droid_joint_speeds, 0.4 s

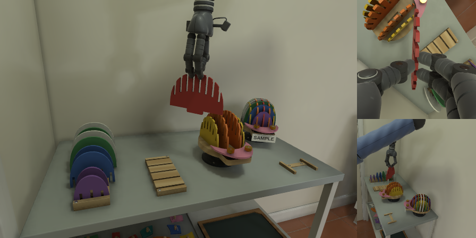R joints 129 33 -121 115 -68 25 64, 691 -148 1138, 0 2 -100, -26 97 2, 0, tips 0 -12 176, 15 10 178, -15 10 177. Torso joints 716. Camera 266 432 1216, 62 -72 -32, -75 -66 5

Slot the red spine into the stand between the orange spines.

[0.12, 0.32, 0.00, 0.18, -0.20, 0.01, 0.96, 1.00, 0.000, 0.000, 0.000, 0.000, 0.000, 0.000, 0.000, 0.000, 0.000, 0.000]
